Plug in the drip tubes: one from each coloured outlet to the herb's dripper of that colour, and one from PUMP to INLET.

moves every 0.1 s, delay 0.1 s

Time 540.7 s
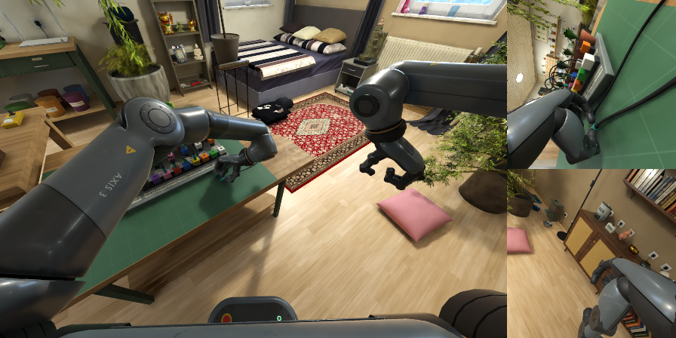C548 R583588318501600501583500444028t517516607i527577609m506544574r487541566e616524267 L471634355459583462582516444000t517467608i525444609m506456575r487460567e456547310 E499547

Lt500501500i500501500
Lt501496497i500505496m500500499r500500499
Lt502489494i499510493m500500497r500500497
Lt503483491i499515490
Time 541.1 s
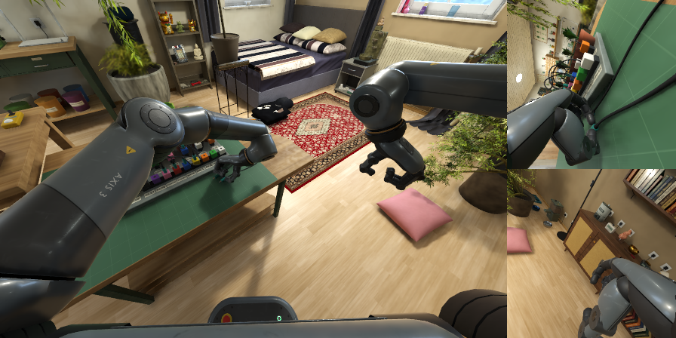C548 R583588318501600501583500444028t517516607i527577609m506544574r487541566e616524267 L471634355459583462582515444000t517467608i525445609m506456573r487460566e456547310 E499547

Lm500500497r500500497
Lt503482490i499515490m500500497r500500497
Li499515490m500500497r500500497
Lm500500497r500500497
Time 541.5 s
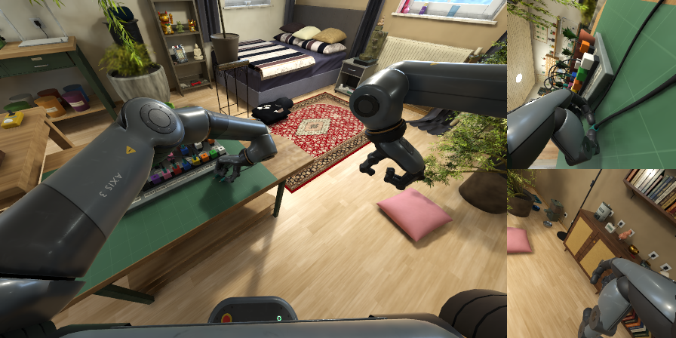C548 R583588318501600501583500444028t517516607i527577609m506544574r487541566e616524267 L471634355459583462582515444000t517467608i525446609m506456569r487460561e456547310 E499547

hold
Lt502488495i499510495
Lt500498499i500502499m500500501r500500501
Lt500501500i500499500
Lt500502500i500498500
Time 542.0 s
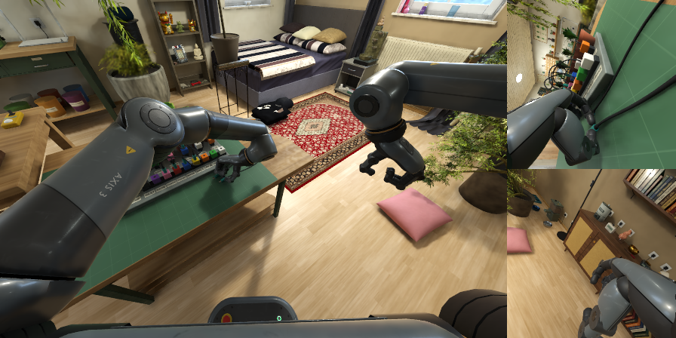C548 R583588318501600501583500444028t517516607i527577609m506544574r487541566e616524267 L471634355459583462582515444000t517467609i525446609m506456568r487460560e456547310 E499547

Lt500503500i500497500
Lt500503500i500496500m500500501r500500501
Lt501504500i501493500m500500503r500500503
Lt501501499m500500504r500500504
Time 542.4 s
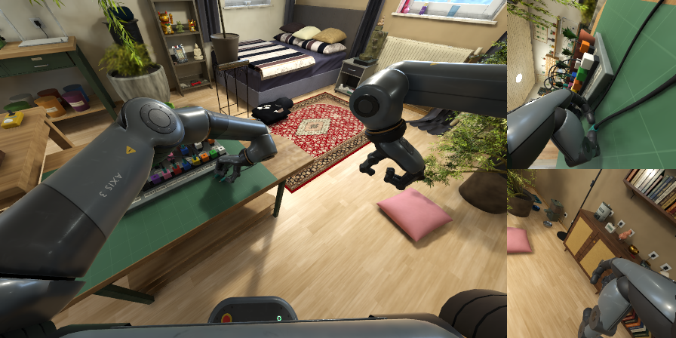C548 R583588318501600501583500444028t517516607i527577609m506544574r487541566e616524267 L471634355459583462582515444005t517470608i525442609m506456569r487460562e456547310 E499547

Lm500500504r500500504
Lm500500503
hold
Lr500500501
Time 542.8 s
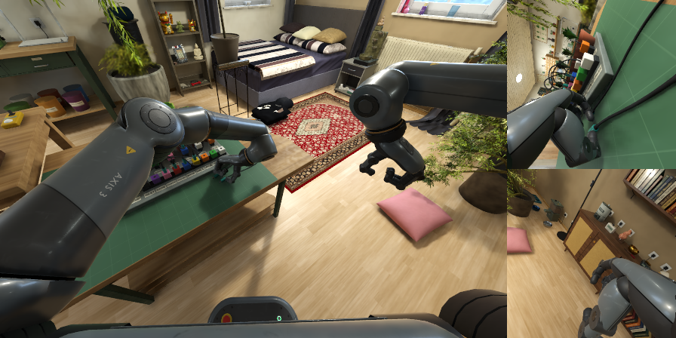C548 R583588318501600501583500444028t517516607i527577609m506544574r487541566e616524267 L471634355459583462582515444008t518471607i525437609m506456574r487460566e456547310 E499547

L500497500
L500490500
L500482500
L500475499
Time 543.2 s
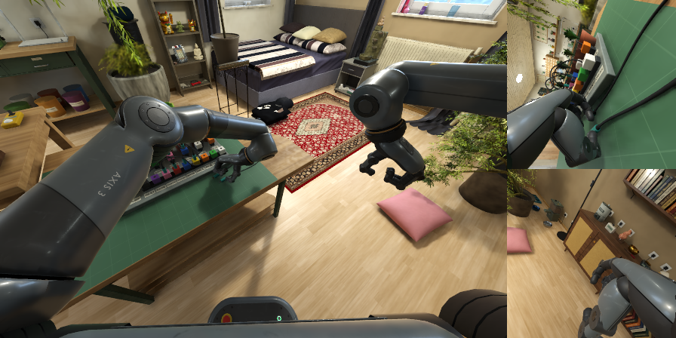C548 R583588318501600501583500444028t517516607i527577609m506544574r487541566e616524267 L471631355459583462582515444008t518471607i525437609m506456574r487460567e455544310 E499547

L500471499
L500469500
L500473500
L500485500
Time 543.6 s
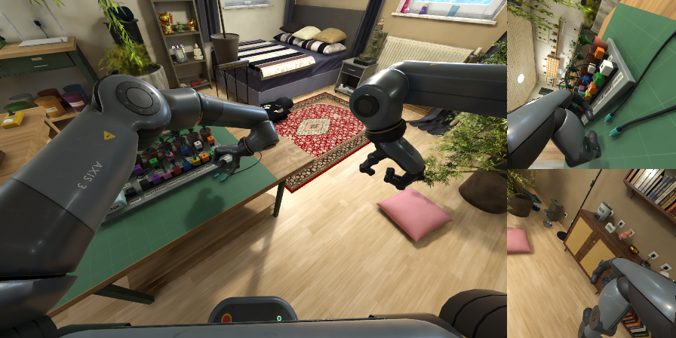C548 R583588318501600501583500444028t517516607i527577609m506544574r487541566e616524267 L471620354459583462582515444008t518471607i525437609m506456574r487460567e453538310 E499547

hold
hold
hold
L500513496500501500500
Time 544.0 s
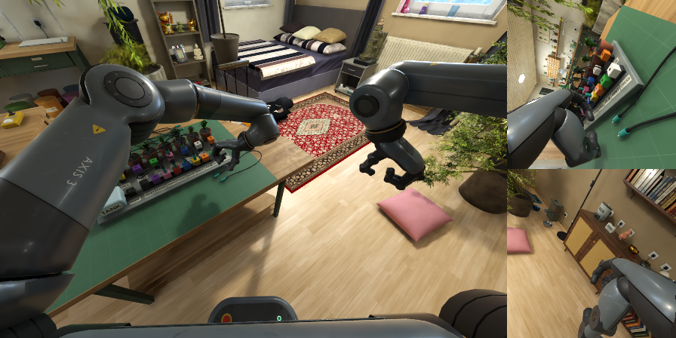C548 R583588318501600501583500444028t517516607i527577609m506544574r487541566e616524267 L471617354459583462582515444008t518471607i525437609m506456574r487460567e452536309 E499547

L501526494500503501500
L501531495
L501529497500501500500
L500522499
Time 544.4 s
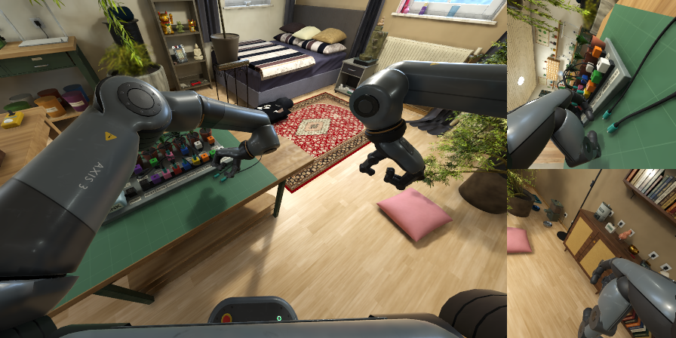C548 R583588318501600501583500444028t517516607i527577609m506544574r487541566e616524267 L471627353457582463580516442008t518471607i525437609m506456574r487460567e454542310 E499547

L500514501
L499510502
L498509502
L498509502
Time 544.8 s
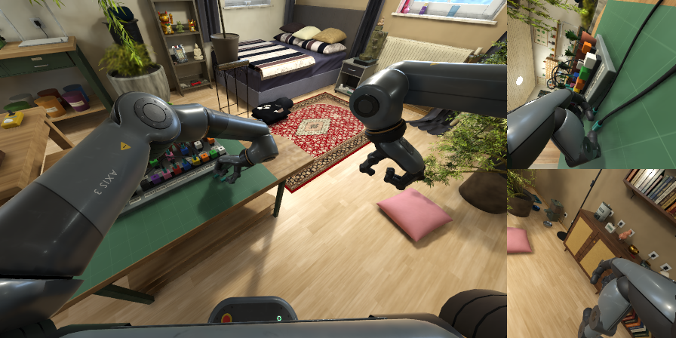C548 R583588318501600501583500444028t517516607i527577609m506544574r487541566e616524267 L471633353457582463580516442008t518471607i525437609m506456574r487460567e455546311 E499547

L499508501
L499507499
hold
Lt500500501
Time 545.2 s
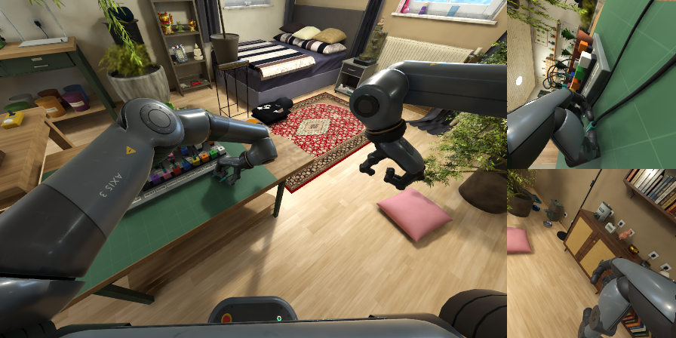C548 R583588318501600501583500444028t517516607i527577609m506544574r487541566e616524267 L471636354457583463580516442008t517471607i525437609m506456574r487460567e455548311 E499547

hold
hold
Li500499501
Lt501498501i500502501
L498502501t501496500i500504500
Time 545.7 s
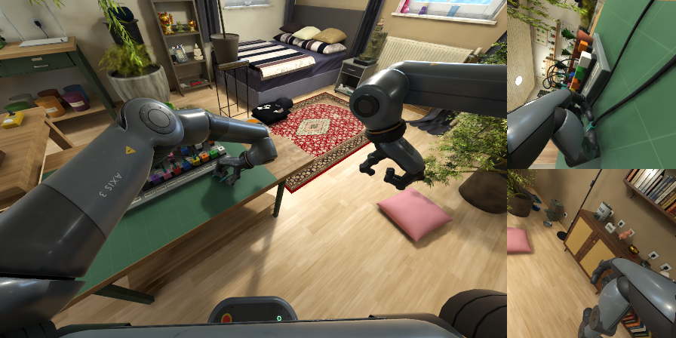C548 R583588318501600501583500444028t517516607i527577609m506544574r487541566e616524267 L471636354457583463580516442007t517470607i525437609m506456574r487460567e455548311 E499547

L498501501i500505500
Lt500497500i499505500
Lt500498500i500504500
Lt500502500i500500501
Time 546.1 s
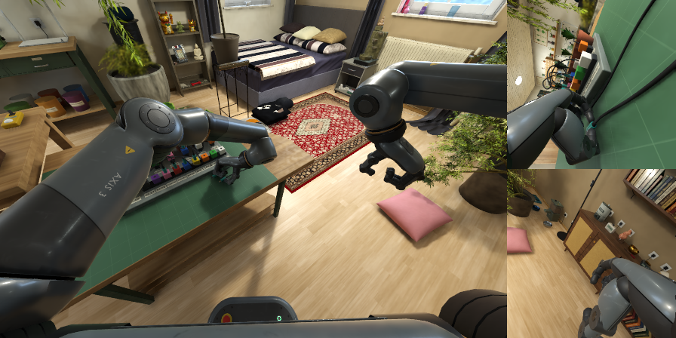C548 R583588318501600501583500444028t517516607i527577609m506544574r487541566e616524267 L470636354457583463580516442001t517467608i525442609m506456574r487460567e455548311 E499547

Lt501496498i500504498m500500499r500500499
Lt502489494i499510494m500500497r500500497
Lt502485492i499514491
Lm500500497r500500497
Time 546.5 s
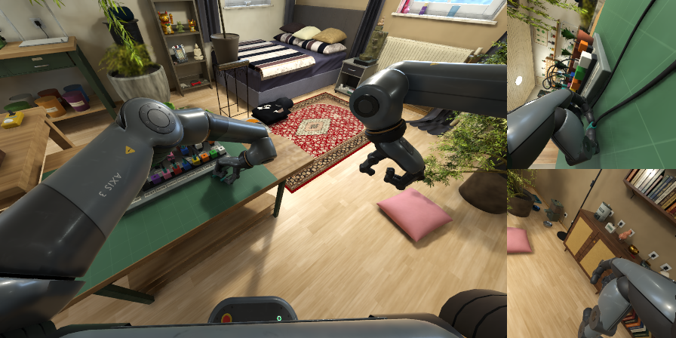C548 R583588318501600501583500444028t517516607i527577609m506544574r487541566e616524267 L470636354457583463580516442000t517466606i525443608m506456572r487460565e455548311 E499547

Lt503486494i499515492m500500497r500500497
Lm500500497r500500497
Li499515491m500500497r500500497
Lm500500497r500500497
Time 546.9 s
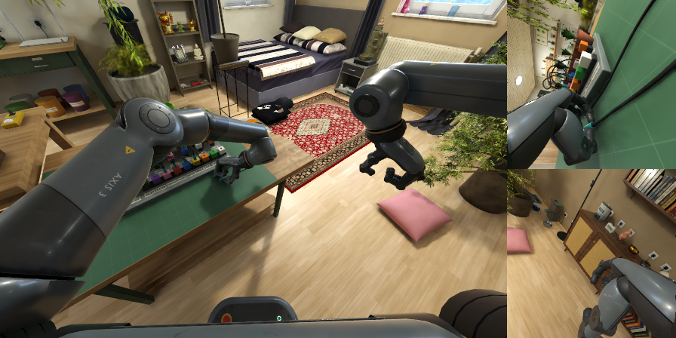C548 R583588318501600501583500444028t517516607i527577609m506544574r487541566e616524267 L470636354457583463580516442000t515464606i525444609m506456569r487460561e455548311 E499547

hold
Lt505487494m500500497r500499498
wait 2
Lm500499498r500499499
hold
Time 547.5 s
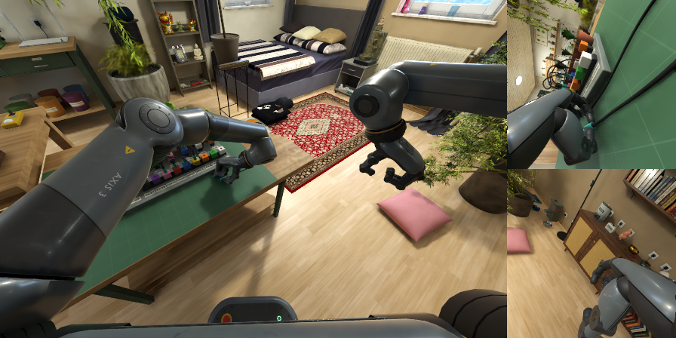C548 R583588318501600501583500444028t517516607i527577609m506544574r487541566e616524267 L470636354457583463580516442000t515464606i525444609m506456564r487459558e455548311 E499547

hold
L500490500500499499500
L499480502501498498500
L496477507505495495500t505489496i499513491r500499499
L494481511508491491500t504493498i499510494
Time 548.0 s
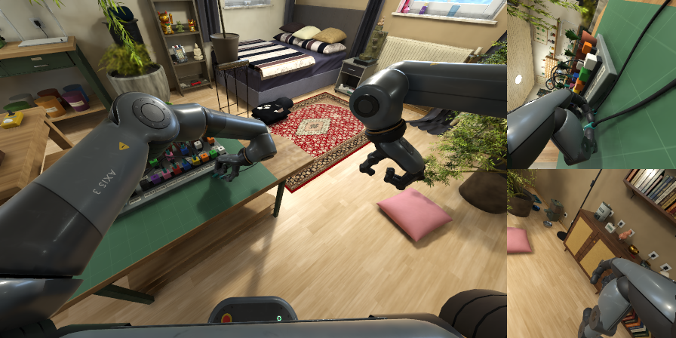C548 R583588318501600501583500444028t517516607i527577609m506544574r487541566e616524267 L470630354460584464582515444000t515464606i525444609m506455563r487458557e452543310 E499547

L493483513510490490500t504496499i499507495
L493484513510490490500
L494484513510489491500
L494484513511489491500
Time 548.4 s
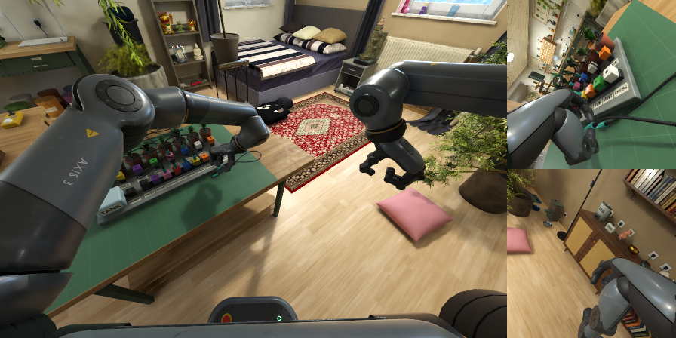C548 R583588318501600501583500444028t517516607i527577609m506544574r487541566e616524267 L468623360478594472591509459000t517466607i525444609m506455563r486457556e444537310 E499547

L494484513512489491500
L494484513512490492500
L494485513512490493500
L494485513512489493500
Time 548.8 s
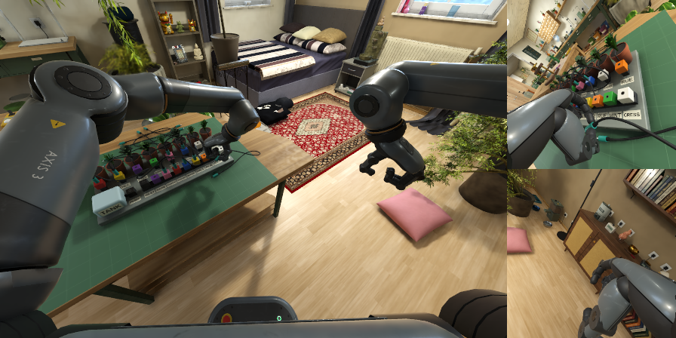C548 R583588318501600501583500444028t517516607i527577609m506544574r487541566e616524267 L466617367494599487597503475000t517466607i525444609m506455563r486457556e437533308 E499547

L494486513512489493500
L494487513513490494500e491490495
L494489513513490495500
L494490513513490495500
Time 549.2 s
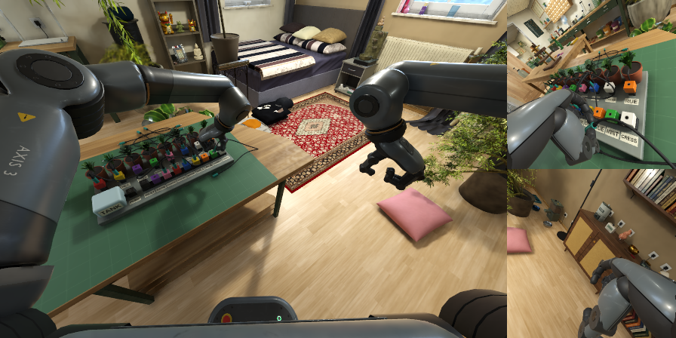C548 R583588318501600501583500444028t517516607i527577609m506544574r487541566e616524267 L464611373504600506600497491000t517466607i525444608m506455563r486457556e433529306 E499547

L494494513514489495500
L494497513514489496500
L495500513514490497500
L495501513514490497500
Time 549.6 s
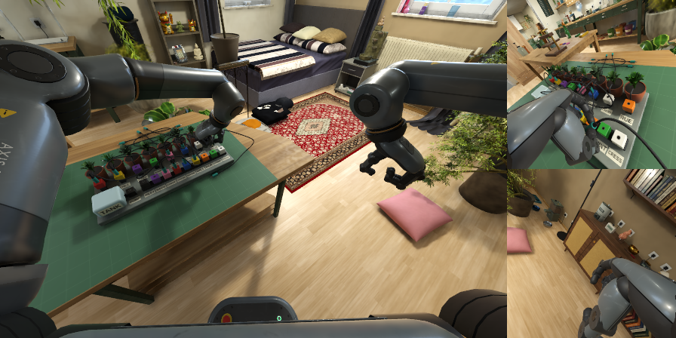C548 R583588318501600501583500444028t517516607i527577609m506544574r487541566e616524267 L462608379508597525599491505000t517466607i525444608m506455563r486457556e431528306 E499547

L495501513514489498500
L494501513514489498500
L495502513514490499500
L495502513514490499500
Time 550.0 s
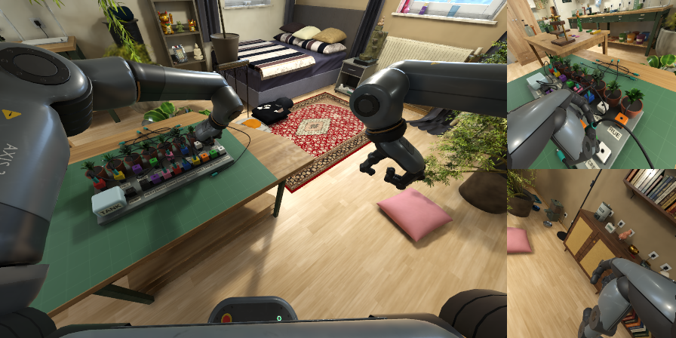C548 R583588318501600501583500444028t517516607i527577609m506544574r487541566e616524267 L459609386505588548597484519000t517466607i525444608m506455563r486457556e431530306 E499547

L496502513515489500500
L495503513515489501500
L495503514514490501500
L495503514514490501500
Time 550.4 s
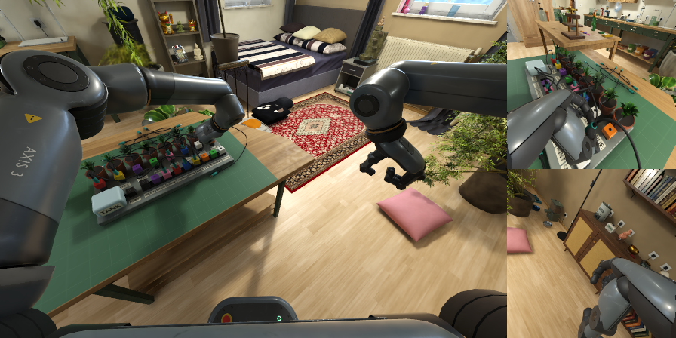C548 R583588318501600501583500444028t517516607i527577609m506544574r487541566e616524267 L457610393495575566593479531000t517466607i525444608m506455563r486457556e436533308 E499547

L495504513514490502500
L495504513514490503500
L496503511512491503500
L497502508509493502500
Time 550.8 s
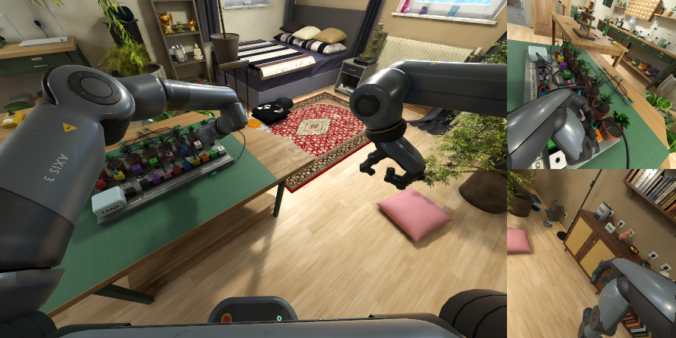C548 R583588318501600501583500444028t517516607i527577609m506544574r487541566e616524267 L454611400482559579588474539000t517466607i525444608m506455563r486457556e443538310 E499547

L498501504505496501500
L499500501
hold
hold
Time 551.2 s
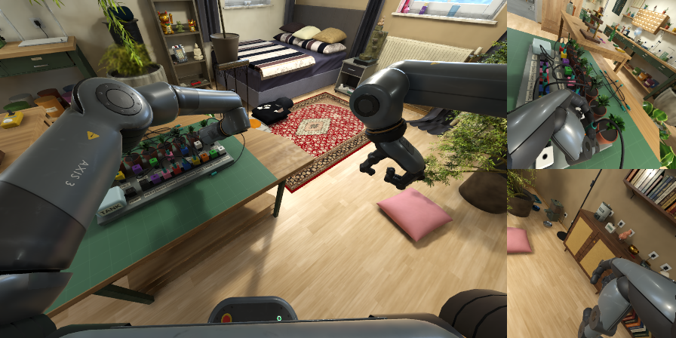C548 R583588318501600501583500444028t517516607i527577609m506544574r487541566e616524267 L453611401477554581587473542000t517466607i525444608m506455563r486457556e445540310 E499547

hold
hold
hold
hold
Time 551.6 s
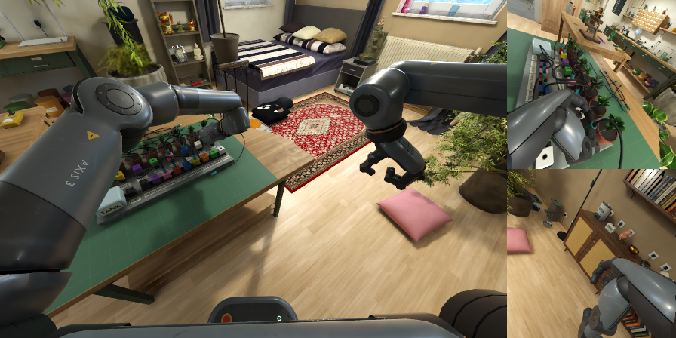C548 R583588318501600501583500444028t517516607i527577609m506544574r487541566e616524267 L453611401477554581587473542000t517466607i525444608m506455563r486457556e445540310 E499547

hold
hold
hold
hold
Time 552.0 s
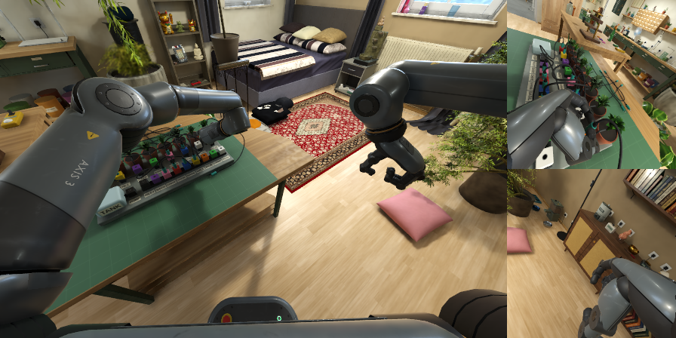C548 R583588318501600501583500444028t517516607i527577609m506544574r487541566e616524267 L453611401478554581587473542000t517466607i525444608m506455563r486457556e445540310 E499547

hold
hold
hold
hold
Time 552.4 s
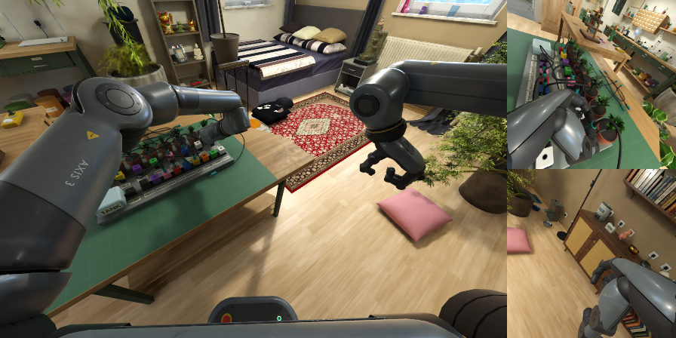C548 R583588318501600501583500444028t517516607i527577609m506544574r487541566e616524267 L453611401478554581587473542000t517466607i525444608m506455563r486457556e445540310 E499547

hold
hold
hold
hold
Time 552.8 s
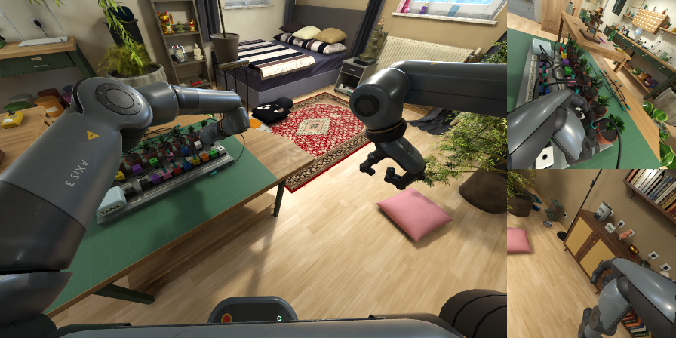C548 R583588318501600501583500444028t517516607i527577609m506544574r487541566e616524267 L453611401478554581587473542000t517466607i525444608m506455563r486457556e445540310 E499547

hold
hold
hold
hold
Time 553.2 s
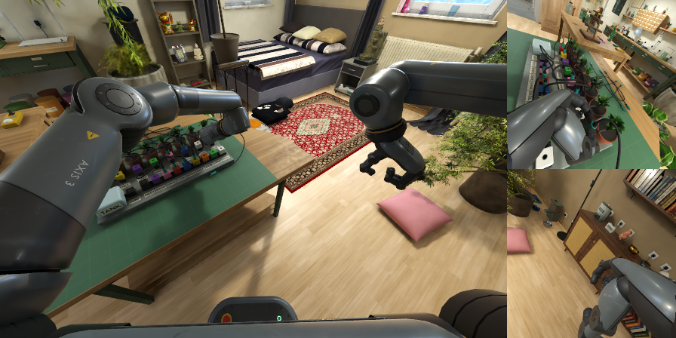C548 R583588318501600501583500444028t517516607i527577609m506544574r487541566e616524267 L453611401478554581587473542000t517466607i525444608m506455563r486457556e445540310 E499547

L498506507502502504500
L496512512504503507500
L497513509503502505500i499508494
L499508503i499507495
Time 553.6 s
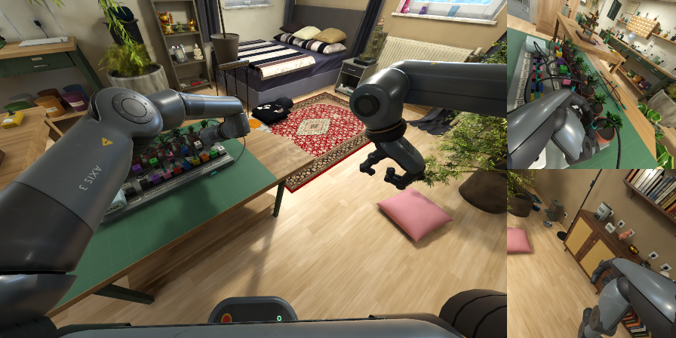C548 R583588318501600501583500444028t517516607i527577609m506544574r487541566e616524267 L452614405476550583589477539000t517466607i525444608m506455563r486457556e448545311 E499547

L500506500501500500500
L500505500
L500506500
L500506500
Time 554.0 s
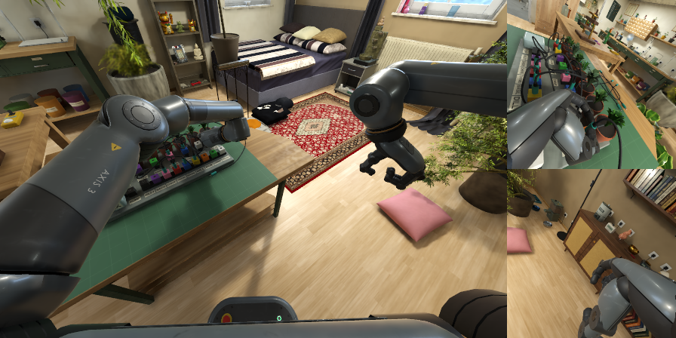C548 R583588318501600501583500444028t517516607i527577609m506544574r487541566e616524267 L452617405476549584589477539000t517466607i525444608m506455563r486457556e449547311 E499547

L500506499
L500506499t501493497i500507497
Lt500491497i499508496
Lt500489496i499510495
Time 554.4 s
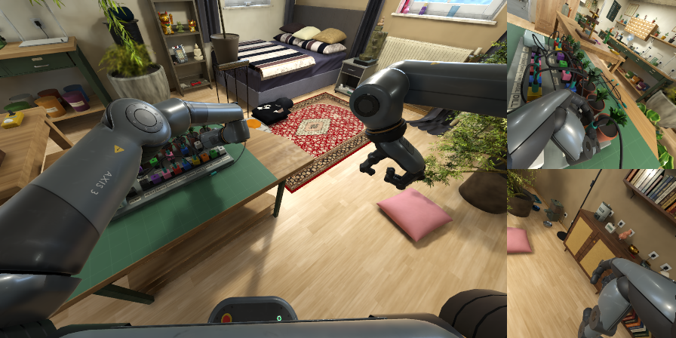C548 R583588318501600501583500444028t517516607i527577609m506544574r487541566e616524267 L452618405476548584589477539000t518466607i525444608m506455563r486457556e449548312 E499547

Lt501487494i499511493
Lt502486493i499513492
Lt502484493i499514491
L501506499t503478488i498520486m500500501r500500501
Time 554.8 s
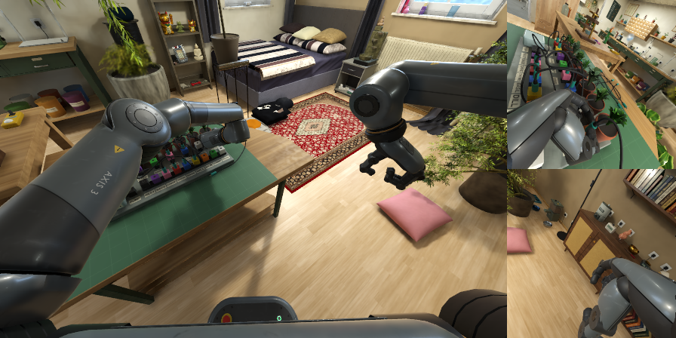C548 R583588318501600501583500444028t517516607i527577609m506544574r487541566e616524267 L452618405476549584589477539000t518466607i525444609m506455563r486457556e449548311 E499547

L501508499t505473483i498524480
L500510499t505472482i498525479
hold
Lr500500499
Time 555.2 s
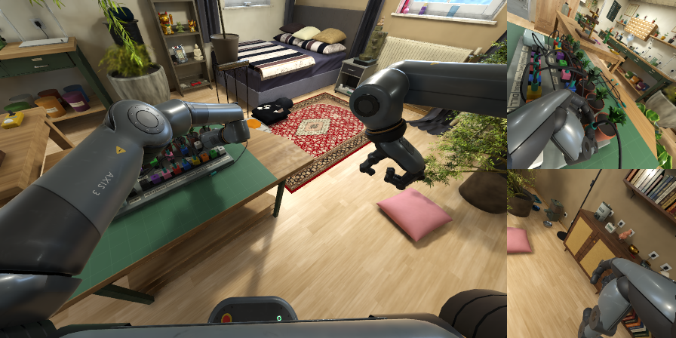C548 R583588318501600501583500444028t517516607i527577609m506544574r487541566e616524267 L452618406476548584589477538000t516465606i525445609m506455564r486457557e449549312 E499547

hold
hold
hold
hold
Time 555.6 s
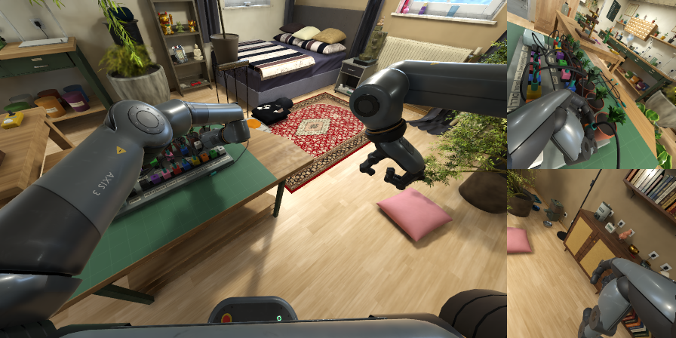C548 R583588318501600501583500444028t517516607i527577609m506544574r487541566e616524267 L452618406476548584589477538000t515465606i525445609m506455564r486457556e449549312 E499547

hold
hold
hold
hold
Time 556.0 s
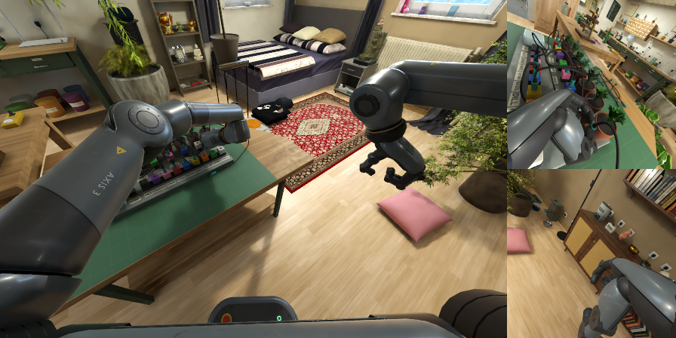C548 R583588318501600501583500444028t517516607i527577609m506544574r487541566e616524267 L452618406476548584589477538000t515465606i525445609m506455564r486457556e449549312 E499547

hold
hold
hold
hold
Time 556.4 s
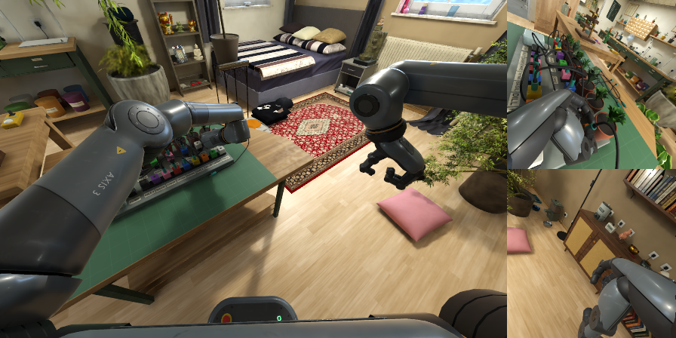C548 R583588318501600501583500444028t517516607i527577609m506544574r487541566e616524267 L452618406476548584589477538000t515465606i525445609m506455564r486457556e449549312 E499547

hold
hold
hold
L499506498
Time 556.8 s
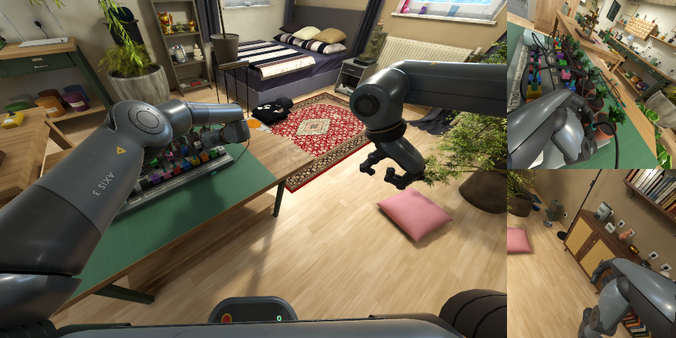C548 R583588318501600501583500444028t517516607i527577609m506544574r487541566e616524267 L452618406476548584589477538000t515465606i525445609m506455564r486457556e449549312 E499547

L499503498
hold
hold
hold
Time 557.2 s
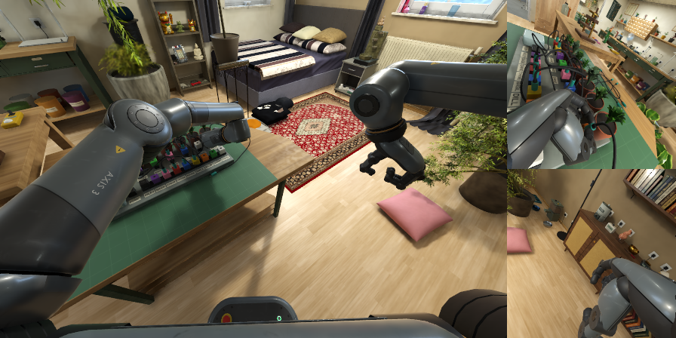C548 R583588318501600501583500444028t517516607i527577609m506544574r487541566e616524267 L453618406477549584589477538000t513464606i525446609m506455564r486457556e449548311 E499547

hold
hold
hold
hold
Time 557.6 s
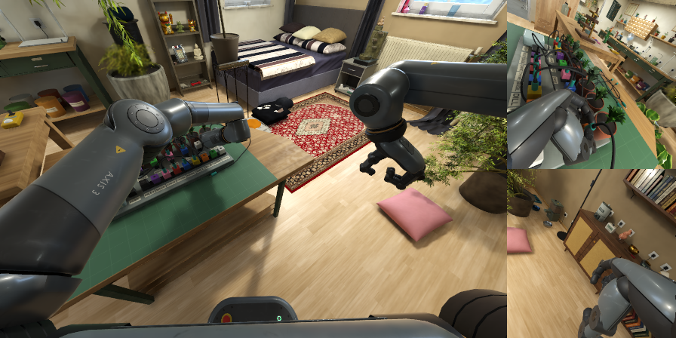C548 R583588318501600501583500444028t517516607i527577609m506544574r487541566e616524267 L453618406477549584589477538000t513464606i525446609m506455564r486457556e449548311 E499547

hold
hold
hold
hold
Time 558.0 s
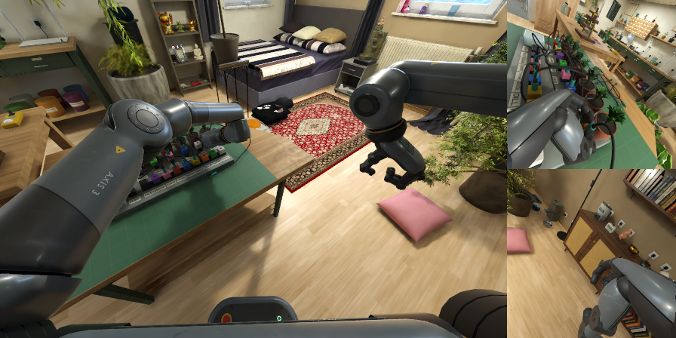C548 R583588318501600501583500444028t517516607i527577609m506544574r487541566e616524267 L453618406477549584589477538000t513464606i525446609m506455564r486457556e449548311 E499547

hold
hold
hold
L498500498t509475485i498523480m500500499
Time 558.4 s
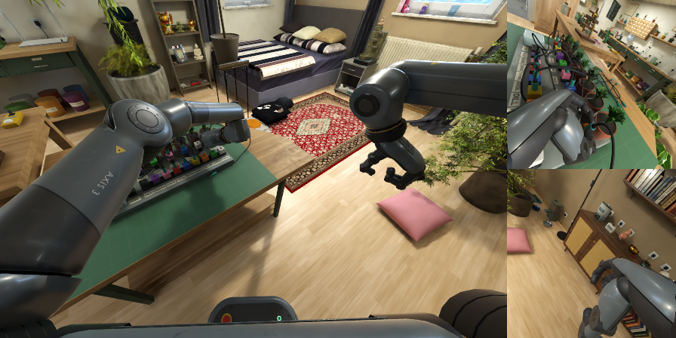C548 R583588318501600501583500444028t517516607i527577609m506544574r487541566e616524267 L453618406477549584589477538000t513464606i525446609m506455564r486457556e449548311 E499547

L498497498t508478487i498521482
L498493499t508480489i498519484
L499491499t508481490i498518486
L500491499t509486493i499515489
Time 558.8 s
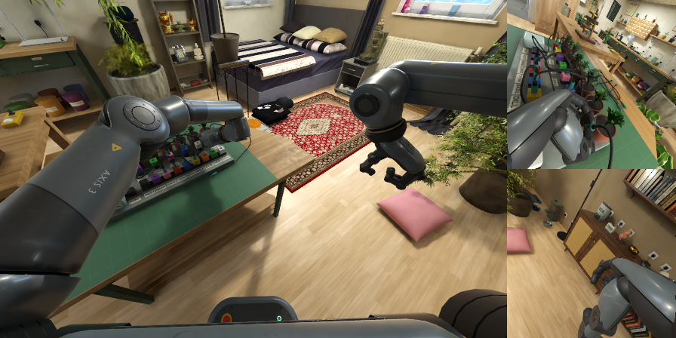C548 R583588318501600501583500444028t517516607i527577609m506544574r487541566e616524267 L452615405476549584589477539000t512463606i525446609m506455563r486457556e449546311 E499547

L501491498t508490496i499511492m500499499r500499499
L502491494498500499500t507494498i499508494
L502491489496500498500
R500500499 L501495490
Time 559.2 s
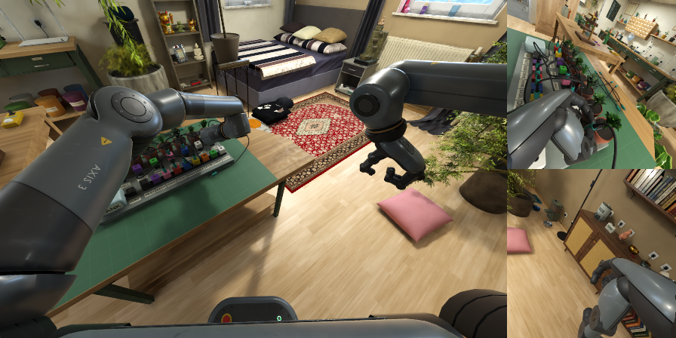C548 R583588318501600501583500444028t517516607i527577609m506544574r487541566e616524267 L453612403477552582589477539000t515465607i525444610m506454562r486456555e446541310 E499547

L500498496
R500500500 L499501500499499500500i499508494m500501501r500501501
hold
L499500500
